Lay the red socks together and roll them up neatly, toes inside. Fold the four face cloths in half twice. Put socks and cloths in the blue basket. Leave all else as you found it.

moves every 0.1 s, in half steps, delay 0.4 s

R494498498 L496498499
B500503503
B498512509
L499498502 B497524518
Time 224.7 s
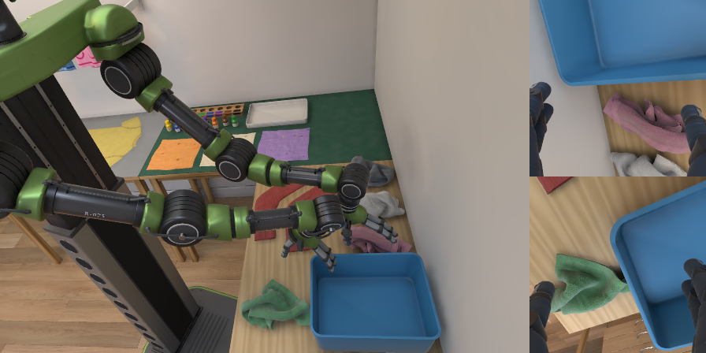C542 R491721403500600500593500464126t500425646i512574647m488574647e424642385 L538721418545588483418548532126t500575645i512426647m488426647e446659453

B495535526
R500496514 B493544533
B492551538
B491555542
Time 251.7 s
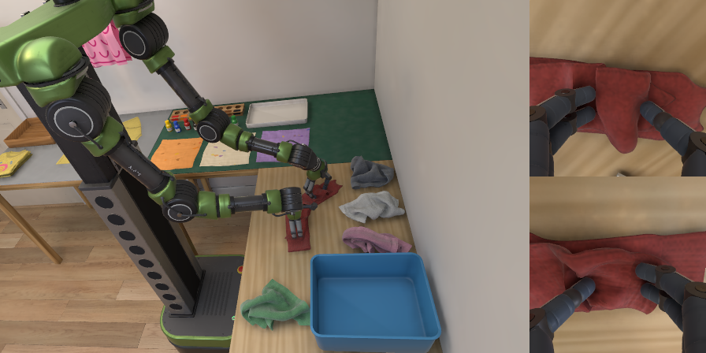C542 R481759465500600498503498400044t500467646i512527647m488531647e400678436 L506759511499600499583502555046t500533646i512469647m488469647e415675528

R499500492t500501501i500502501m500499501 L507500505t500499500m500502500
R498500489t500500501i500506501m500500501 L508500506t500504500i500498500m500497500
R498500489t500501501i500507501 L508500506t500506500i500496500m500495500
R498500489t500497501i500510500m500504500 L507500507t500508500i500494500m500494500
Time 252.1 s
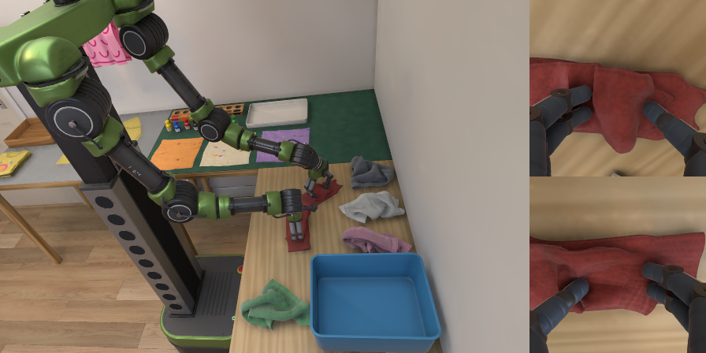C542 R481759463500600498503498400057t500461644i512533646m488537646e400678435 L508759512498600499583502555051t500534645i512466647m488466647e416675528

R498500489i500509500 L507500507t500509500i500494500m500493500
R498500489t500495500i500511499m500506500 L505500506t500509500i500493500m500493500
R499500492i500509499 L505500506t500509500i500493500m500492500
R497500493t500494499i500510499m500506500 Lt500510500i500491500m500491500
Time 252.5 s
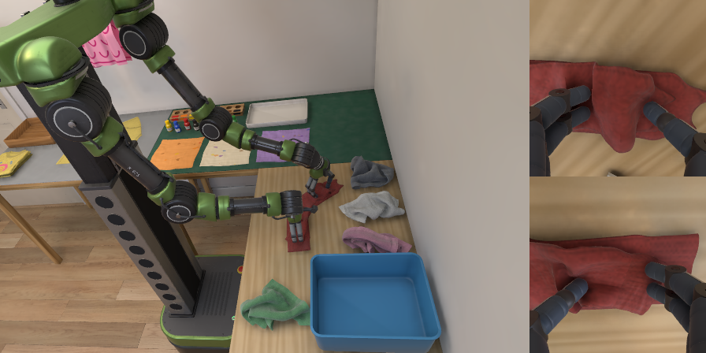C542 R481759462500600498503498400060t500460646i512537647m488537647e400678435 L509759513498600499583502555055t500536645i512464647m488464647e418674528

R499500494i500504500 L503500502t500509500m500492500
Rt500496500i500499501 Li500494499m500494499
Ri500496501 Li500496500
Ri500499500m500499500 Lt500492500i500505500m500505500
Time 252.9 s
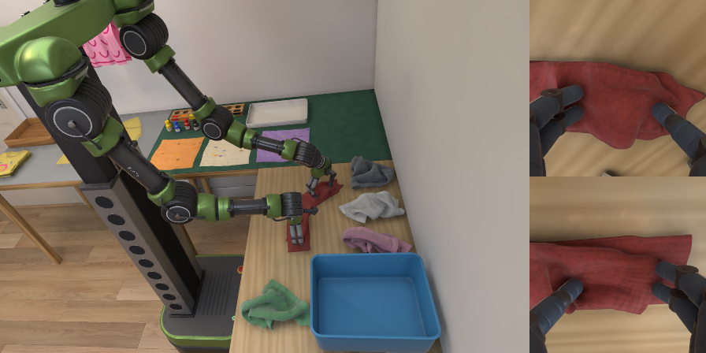C542 R481759460500600498503498400073t500454646i512547646m488542647e399679434 L511760514498600499583502555072t500545645i512456647m488456647e419673528

Rt500506500i500497500m500496500 Lt500482499i500514500m500513500
Rt500512500i500493500m500492500 Lt500473497i500521499m500521499
Rt500517499i500489500m500488500 Lt500476496i500520498m500520498
Rt500513499 Lt500486498m500515499
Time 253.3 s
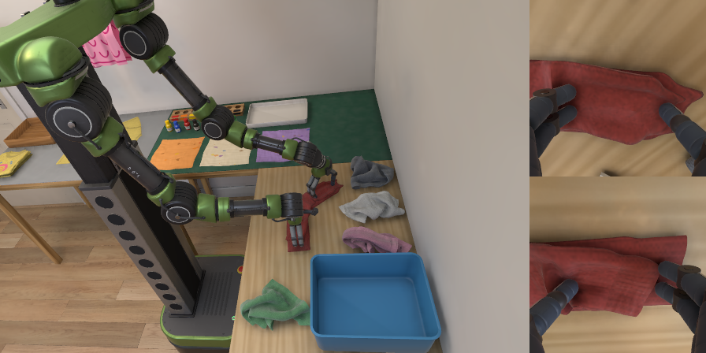C542 R481760459500600498503498400080t500450645i512548647m488546646e400679434 L511760514498600499583502555084t500551645i512450646m488451646e420673528

Ri500493499m500493499 Li500509499m500509499
Rt500505500i500494500m500494500 Lt500500501i500505500m500505500
Lt500501502i500503501m500502501
Rt500502500 Lt500502502i500501501
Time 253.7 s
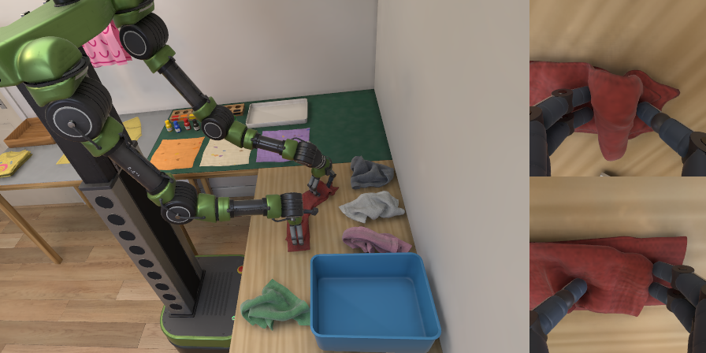C542 R481760459500600498503498400059t500462645i512541647m488537646e400679434 L511760514498600499583502555037t500525642i512470645m488470645e420673528

Rt500502500m500498500 Lm500500501
Ri500499500
Lt500501501
Rt500500501m500501500 Lt500502501i500499501m500499501
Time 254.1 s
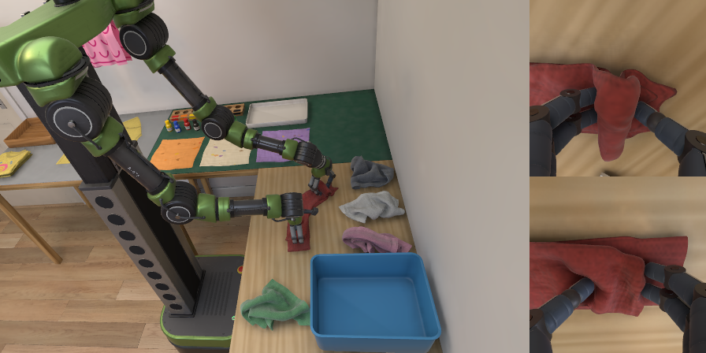C542 R481759459500600498503498400047t500467645i512534646m488530646e400679434 L511760514498600499583502555031t500523644i512475646m488476646e420673528

Rt500495501i500505501m500506501 Lt500509501i500492501m500492501
Rt500488500i500511500m500514500 Lt500519501i500483501m500482501
Rt500485500i500513500m500516500 Lt500522500i500479500m500479500
Rt500486500 Lt500519500i500481500m500481500
Rt500489500m500507500 Lt500514499i500486499m500485499
Rt500492500 Lt500510499i500490499m500489499
hold
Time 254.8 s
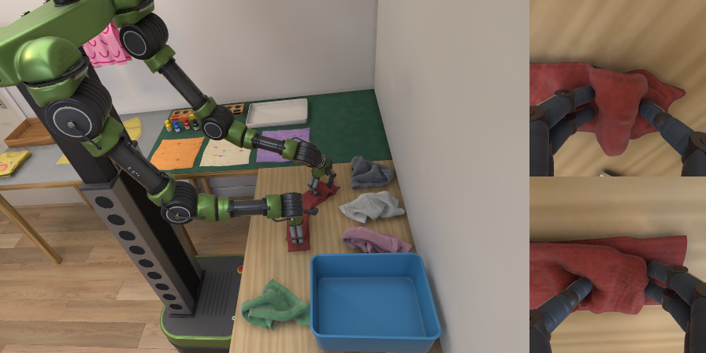C542 R481759459500600498503498400065t500459645i512542647m488540647e400678434 L511759514498600499583502555060t500539646i512462647m488463647e420673528

hold
Rt500499500 Lt500489501i500508501m500508501
Rt500500499 Lt500477499i500518500m500518500
Rt500501500 Lt500468496i500525498m500526498
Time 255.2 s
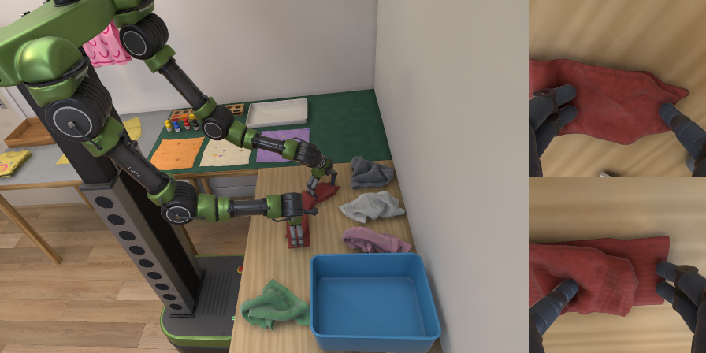C542 R481760459500600498503498400080t500449646i512546647m488547647e400679434 L511760514498600499583502555086t500552645i512449646m488449646e420673528

Rt500502500 Lt500474495i500523497m500523497
Rt500502500 Lt500484497i500517498m500517498
Rt500502500 Lt500495500i500509500
Rt500503500 Lt500500502i500504501m500504501
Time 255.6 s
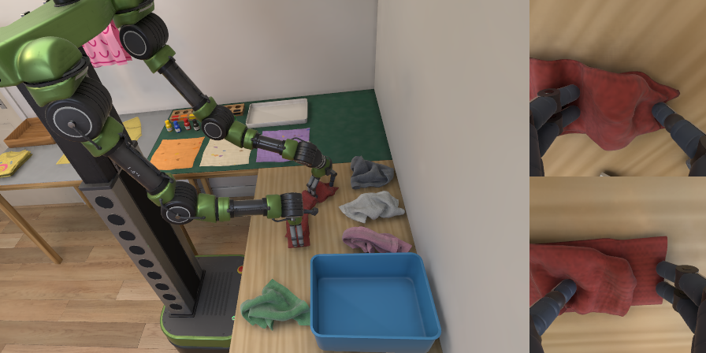C542 R481759459500600498503498400081t500448645i512547647m488547647e400679434 L511760514498600499583502555064t500539645i512458646m488458646e420673528

Lt500502502
Lt500502502i500500501
Rt500502500 Lt500502502m500500501
hold
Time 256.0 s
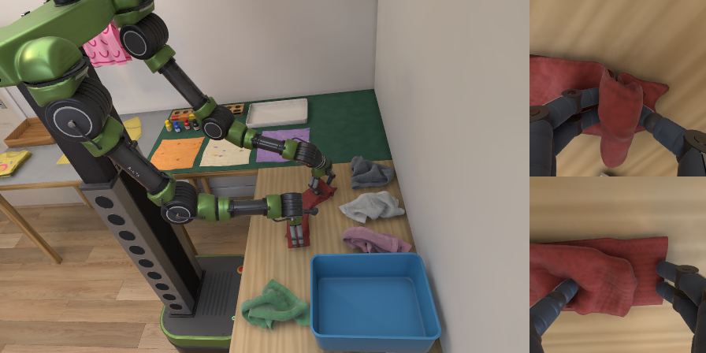C542 R481760459500600498503498400080t500450645i512547647m488547647e400679434 L511760514498600499583502555024t500519642i512478644m488478644e420673528

Lt500502501m500499501
Li500500501
hold
Li500499501
Rt500501501
hold
Lt500501501m500499501
Lt500512503i500488503m500488503
Lt500529504i500470503m500468504
L497500500t500541501i500460501m500457501
Rt500501500 Lt500537497i500459497m500462497
Lt500532493i500467493m500466493
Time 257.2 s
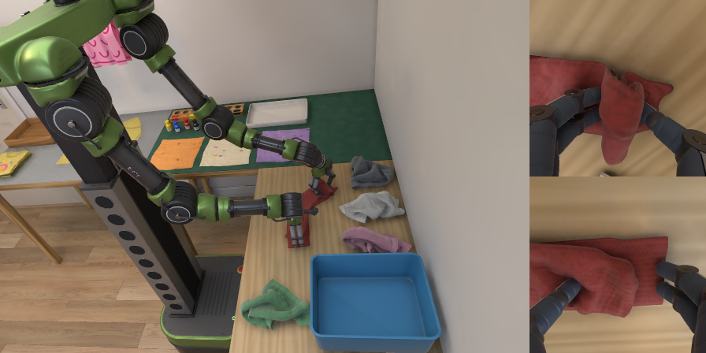C542 R481759459500600498503498400078t500452646i512547647m488547647e400679434 L511760514498600499583502555029t500524645i512478646m488478646e420673528

Lt500514497i500476493m500476493
Lt500503499i500487495m500484494
Li500502501m500502500
Lt500497501i500509503m500509503
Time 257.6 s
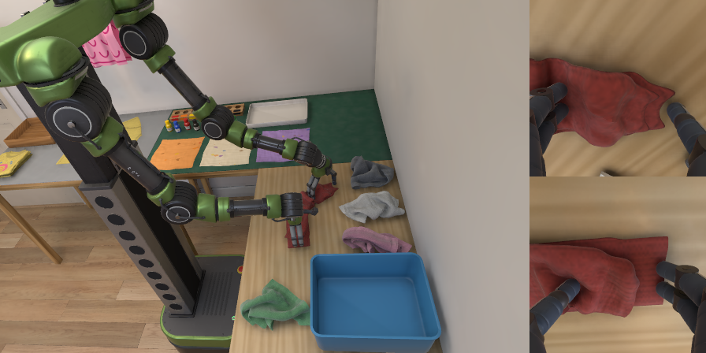C542 R481759459500600498503498400077t500452646i512547647m488547647e400678434 L511760514498600499583502555112t500565647i512436648m488437648e420673528

L500498503m500510504
L502498504i500505502
Rt500500499 L505498503t500499500
L507498505
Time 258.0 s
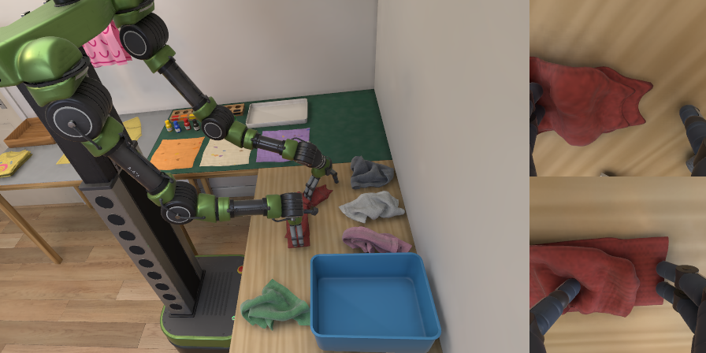C542 R481759459500600498503498400077t500452646i512547647m488547647e400679434 L511760514498600499583502555126t500573645i512422644m488421644e419673528

L507498505
L505498506i500501500
L505498506
L505498506
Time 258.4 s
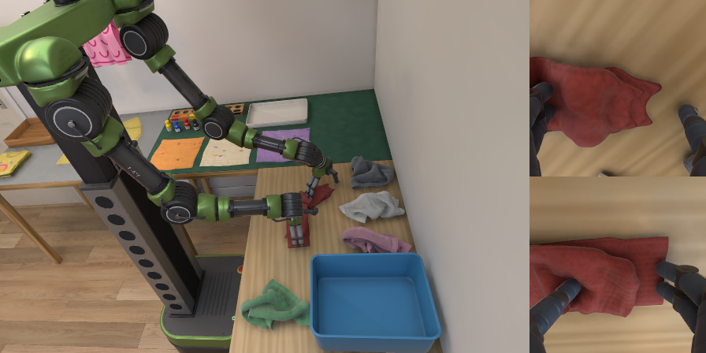C542 R481759459500600498503498400077t500452645i512547647m488547647e400679434 L512760515498600499583502555126t500572645i512428646m488429647e420673528

Rt500500501 L507498505
L507498505
L507498507
L505498506
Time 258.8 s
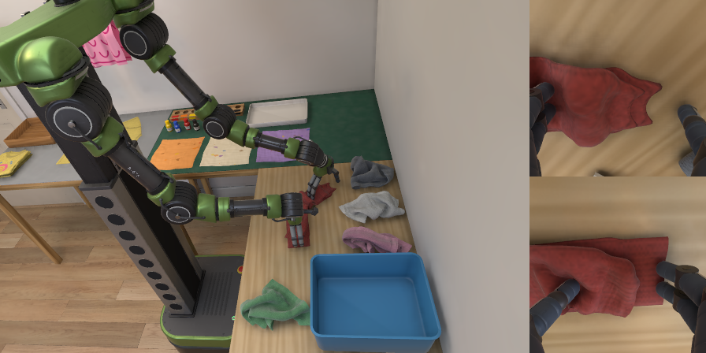C542 R481760459500600498503498400077t500452645i512547647m488547647e400679434 L513760516498600499583502555125t500571645i512429646m488429647e421672528

L505498506
hold
L503498502
R497496500 L502496501
